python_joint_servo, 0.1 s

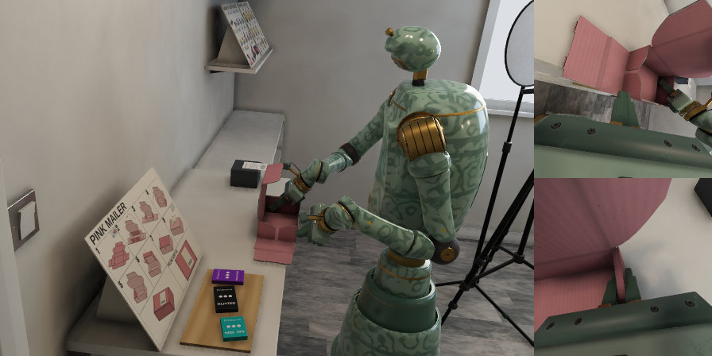R joints 39 23 -70 108 27 -98 97, 475 -59 828, 69 4 -72, 9 -100 4, 9. L joints -18 0 12 137 69 -92 38, 353 192 869, 58 -49 -65, 5 -78 63, 0. Torso joints 336. Base. Camera 269 1468 1551, 14 -92 -37, -98 -18 7
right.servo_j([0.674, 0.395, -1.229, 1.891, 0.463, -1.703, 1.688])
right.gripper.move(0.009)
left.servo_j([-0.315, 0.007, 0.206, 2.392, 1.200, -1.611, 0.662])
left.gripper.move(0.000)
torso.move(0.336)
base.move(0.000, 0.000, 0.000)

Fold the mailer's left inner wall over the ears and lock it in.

right.servo_j([0.674, 0.386, -1.243, 1.876, 0.441, -1.716, 1.687])
right.gripper.move(0.005)
left.servo_j([-0.546, -0.109, 0.208, 2.323, 1.004, -1.038, 0.192])
